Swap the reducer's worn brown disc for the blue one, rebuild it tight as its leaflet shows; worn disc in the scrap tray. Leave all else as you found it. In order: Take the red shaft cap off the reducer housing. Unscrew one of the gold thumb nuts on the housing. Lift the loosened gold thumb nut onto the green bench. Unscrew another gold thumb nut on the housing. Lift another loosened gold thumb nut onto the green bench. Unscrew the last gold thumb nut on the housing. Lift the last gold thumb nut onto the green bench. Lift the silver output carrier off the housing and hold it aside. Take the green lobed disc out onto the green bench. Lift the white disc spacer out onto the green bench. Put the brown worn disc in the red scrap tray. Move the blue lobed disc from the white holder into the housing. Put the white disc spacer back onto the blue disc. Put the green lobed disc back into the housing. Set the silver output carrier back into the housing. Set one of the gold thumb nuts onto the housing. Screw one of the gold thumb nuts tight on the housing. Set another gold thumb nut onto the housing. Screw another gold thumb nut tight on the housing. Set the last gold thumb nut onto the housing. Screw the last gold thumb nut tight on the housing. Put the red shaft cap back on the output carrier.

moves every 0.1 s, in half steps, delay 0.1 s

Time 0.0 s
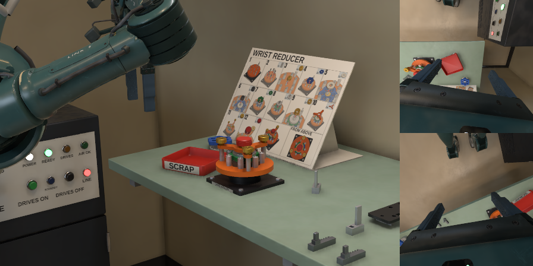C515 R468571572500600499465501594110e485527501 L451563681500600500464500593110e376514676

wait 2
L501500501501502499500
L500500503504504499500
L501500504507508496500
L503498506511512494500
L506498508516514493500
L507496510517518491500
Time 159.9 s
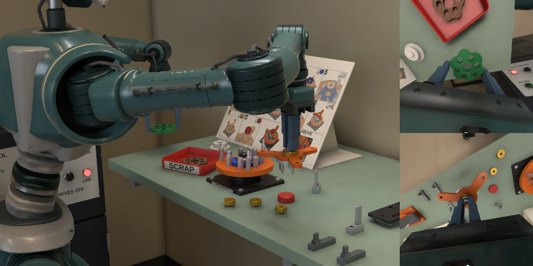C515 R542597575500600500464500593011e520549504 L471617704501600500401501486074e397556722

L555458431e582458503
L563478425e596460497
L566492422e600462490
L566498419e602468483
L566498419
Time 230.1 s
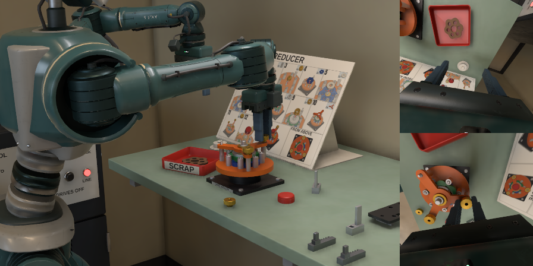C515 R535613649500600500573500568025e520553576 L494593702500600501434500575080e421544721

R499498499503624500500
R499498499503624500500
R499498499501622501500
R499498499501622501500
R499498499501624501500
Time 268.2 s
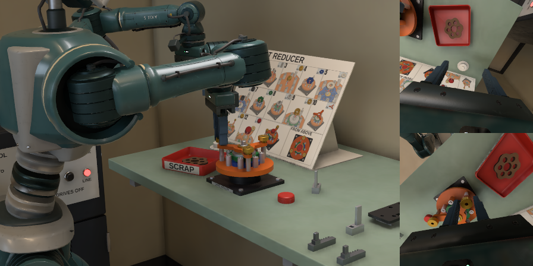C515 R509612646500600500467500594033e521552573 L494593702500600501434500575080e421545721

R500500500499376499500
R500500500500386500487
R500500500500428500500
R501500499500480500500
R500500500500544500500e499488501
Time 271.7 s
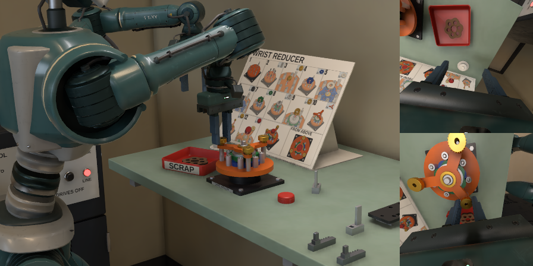C515 R509613646500600500424500435030e517538575 L494593702500600501434500575080e421544721

R501500501499404499500
R501500501499382499500
R500500500499378499500
R500500500500376500500
R500500500499376499500
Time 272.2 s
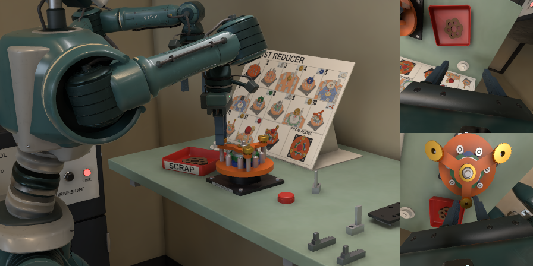C515 R509613646500600500492500400033e519542574 L494593702500600501434500575080e421544721

R500500500499376499500
R500500500499376499500
R500500500500378500500
R500502500500378500500
R500500500499376499500
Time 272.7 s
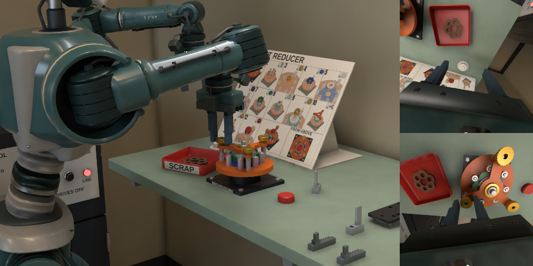C515 R509613646500600500586500449033e520546573 L494593702500600501434500575080e421544721

R500500500499376499500
R499500501499376499500
R500500500500376500500
R500500500500376500500
R500500500499378499500
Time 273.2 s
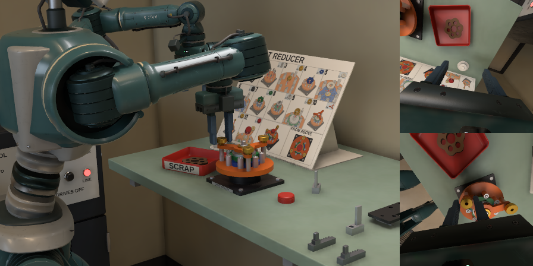C515 R509613646500600500584500555033e521549573 L494593702500600501434500575080e421544721

R500502500499378499500
R500500500499376499500
R501500501500376500500
R500500500499376499500
R500500500499378499500
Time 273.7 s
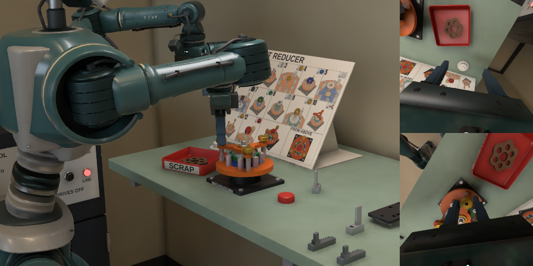C515 R509613647500600500488500599033e521552573 L494593702500600501434500575080e421544721

R500500500499376499500
R500500500499376499500
R500500500499386499487
R500500500500426500500
R500500500500480500500
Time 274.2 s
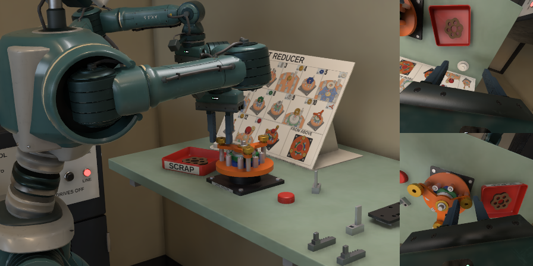C515 R509613646500600500407500536029e521554573 L494593702500600501434500575080e421544721

R500500500500546500500
R500500500499596501500e499490499
R500500500501620501492
R500500500501622501500
R500500500501622501500
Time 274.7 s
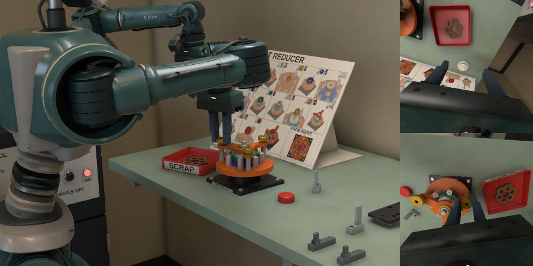C515 R509613646500600500431500572025e521552573 L494593702500600501434500575080e421544721

R500500500501624501500
R500500500501624501500
R500500500501624501500
R500500500501624501500e499486499
R500500500503624500500
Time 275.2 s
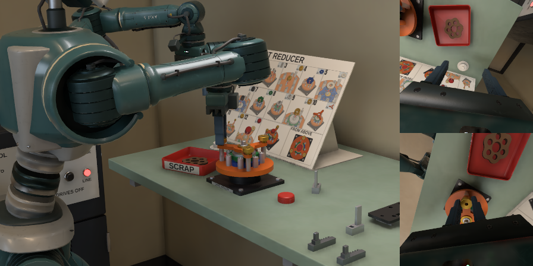C515 R509613647500600499534501594025e521551573 L494593702500600501434500575080e421544721

R500500500503624500500
R501500499503622500500
R500500497500622500500
R499500499500624500500
R499500499500624500500
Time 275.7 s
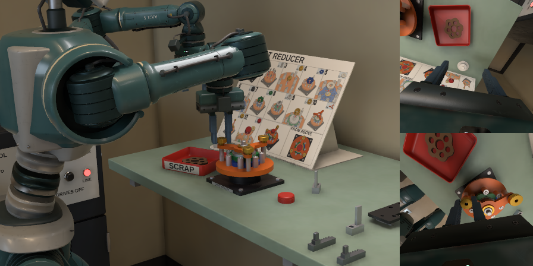C515 R509613647500600500599500512025e521548573 L494593702500600500434500575080e421545721

R499500499501624501500
R499500499501624501500
R499500499501624501500
R499500499501622501500e494478503
R499500499501622501500
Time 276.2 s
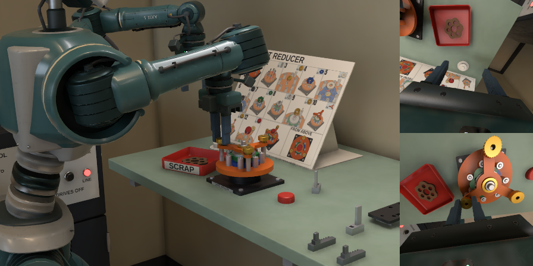C515 R509613647500600500554500416025e520545574 L494593702500600501434500575080e421545721

R499500499501624501500
R499500499501624501500
R499500499501624501500
R500500500501618501500
R501500499501578501500
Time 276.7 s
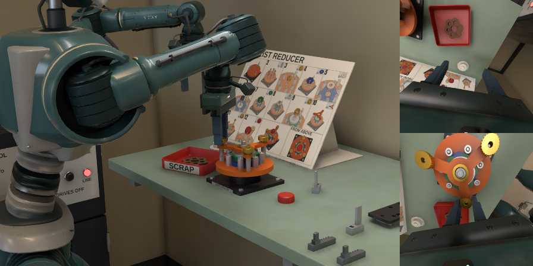C515 R508613647500600500450500413026e518540574 L494593702500600501434500575080e421544721

hold
R500500497500506500500
hold
hold
R499500499500500500511
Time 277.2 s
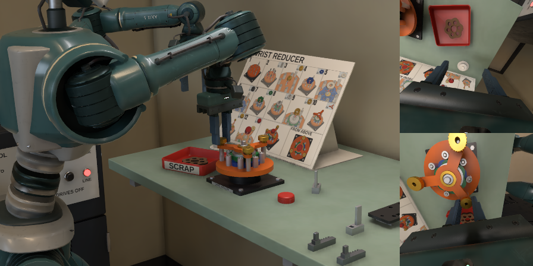C515 R509613647500600500424500435025e518539575 L494593702500600500434500575080e421544721

hold
hold
hold
R503496500
R504478499500494500500
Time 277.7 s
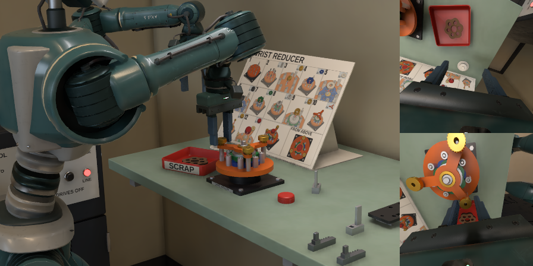C515 R508613646500600500424500435036e518539574 L494593702500600501434500575080e421544721

R510464490500484500500
R531466463499460499500
R554478438499434499500
R566490422499420501500
R568498418499416501517
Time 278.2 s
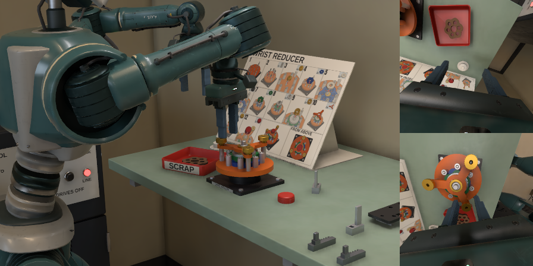C515 R515607639501600500445500417036e521537566 L494593702500600500434500575080e421544721

R568500418499414499500
R569502419499414499500
R569506419499416499500
R568514421499416499500
R561536431499414499500
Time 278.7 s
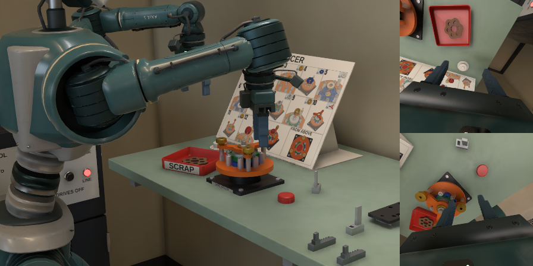C515 R533607618500600500517500401053e527541544 L494593702500600500434500575080e421544721

R548562443497414500500
R530584465497416500500
R516592482499420499500e506544497
R506578494501438499500
R501556499501460499500
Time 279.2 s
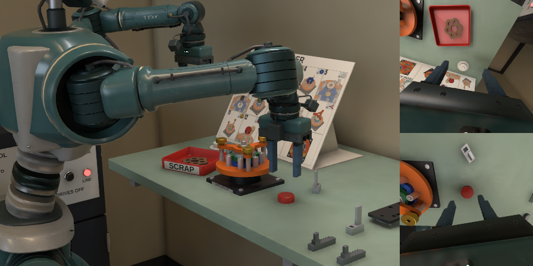C515 R543623606500600500580500440053e529551535 L494593702500600501434500575080e421544721

R500528500500482500500
hold
R499500501500500500500
hold
hold
hold
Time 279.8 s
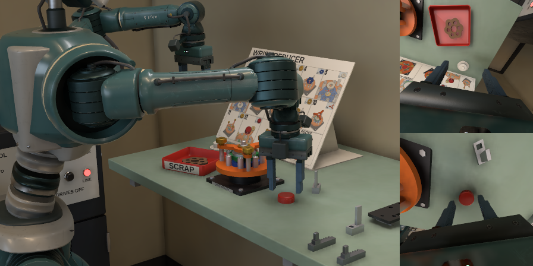C515 R543631606500600500589500455053e529555535 L494593702500600501434500575080e421544721

R500500500
R501504499
R501514499
R500522500
R500524500
R500522500
R500514500
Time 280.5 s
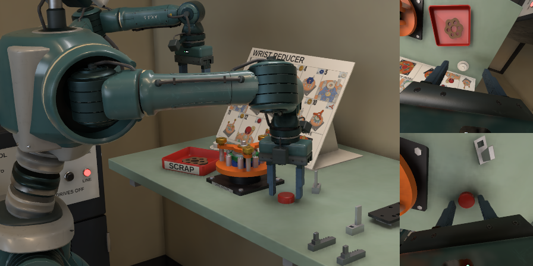C515 R543635606500600500589500455053e529557536 L494593702500600501434500575080e421544721

hold
hold
R500500500500500500479
hold
hold
hold
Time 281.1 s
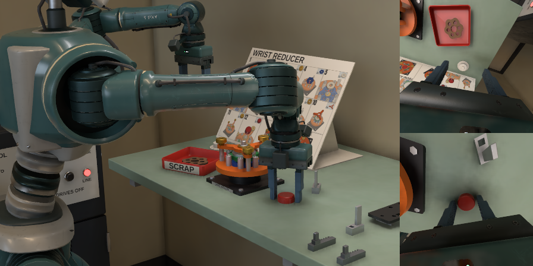C515 R543636606500600500589500455044e529558536 L494593702500600501434500575080e421544721

hold
hold
hold
R500500500500500500490
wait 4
R500478500500494500500
R500450500500482500500
R500420500500452500500
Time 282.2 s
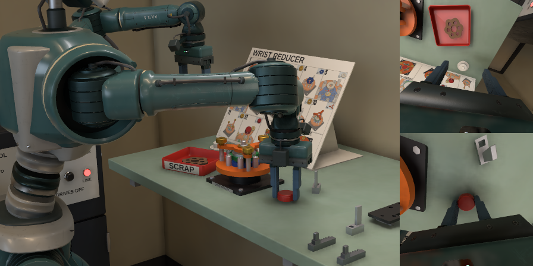C515 R543634606500600500591500458037e529557536 L494593702500600501434500575080e421544721

R500402503500422500500
R496394510499406499500
R487398521499402499500
R469424548497400500500e496466538
R455452574499400501500e496476566
